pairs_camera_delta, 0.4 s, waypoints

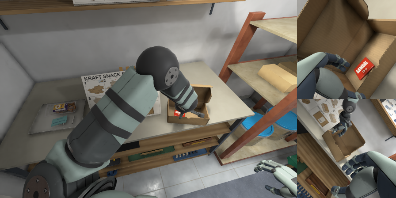R 373 257 414, -7 48 88, -26 -86 45, 37, tips 13 14 104, 18 64 105, 4 64 105, -10 64 102. L 180 72 709, 1 68 74, -24 72 -65, 61, tips 12 -3 104, 20 -76 106, 5 -76 105, -8 -34 55. Base. Head 33 47. Camera 681, 0 -68 -73

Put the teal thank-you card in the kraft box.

R: position x=-1 y=-1 z=+1 rotation rx=-0.1 ry=+0.1 rz=-0.1 grip=+1 thumb thumb_x=+0 thumb_y=+0 thumb_z=+0 index index_x=+0 index_y=+0 index_z=+0 ring ring_x=+0 ring_y=+0 ring_z=+0 | L: position x=-144 y=-7 z=-16 rotation rx=-3.4 ry=-1.5 rz=-0.7 grip=+1 thumb thumb_x=+0 thumb_y=+1 thumb_z=+0 index index_x=+0 index_y=-1 index_z=+0 middle middle_x=+0 middle_y=+0 middle_z=+0 ring ring_x=+0 ring_y=+0 ring_z=-1 | base forward=+0 left=+0 turn_left=+0.0
